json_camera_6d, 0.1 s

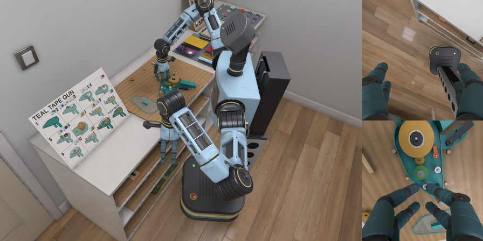R -114 -247 1515, -6 66 75, 62 61 -49, 10, tips 19 -13 131, 19 13 131, -19 13 131, -19 -13 131. L -43 94 940, -5 66 75, 4 -75 66, 112, tips 19 66 131, 19 -66 131, -19 -66 131, -19 66 131. Base. Camera 1064, 6 -66 -75
{"right": {"position": [-0.114, -0.247, 1.515], "rotation": [0.782, -0.432, 0.448, 0.620, 0.611, -0.493], "gripper": 0.010, "thumb": [0.019, -0.013, 0.131], "index": [0.019, 0.013, 0.131], "middle": [-0.019, 0.013, 0.131], "ring": [-0.019, -0.013, 0.131]}, "left": {"position": [-0.043, 0.094, 0.940], "rotation": [-0.998, -0.070, -0.011, 0.045, -0.746, 0.665], "gripper": 0.112, "thumb": [0.019, 0.066, 0.131], "index": [0.019, -0.066, 0.131], "middle": [-0.019, -0.066, 0.131], "ring": [-0.019, 0.066, 0.131]}, "base": [0.000, 0.000, 0.000]}

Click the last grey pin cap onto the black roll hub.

{"right": {"position": [-0.124, -0.260, 1.519], "rotation": [0.782, -0.432, 0.448, 0.620, 0.611, -0.493], "gripper": 0.011, "thumb": [0.019, -0.014, 0.131], "index": [0.019, 0.014, 0.131], "middle": [-0.019, 0.013, 0.131], "ring": [-0.019, -0.013, 0.131]}, "left": {"position": [-0.042, 0.094, 0.940], "rotation": [-0.997, -0.070, -0.012, 0.044, -0.745, 0.665], "gripper": 0.112, "thumb": [0.019, 0.066, 0.131], "index": [0.019, -0.066, 0.131], "middle": [-0.019, -0.066, 0.131], "ring": [-0.019, 0.066, 0.131]}, "base": [0.000, 0.000, 0.000]}
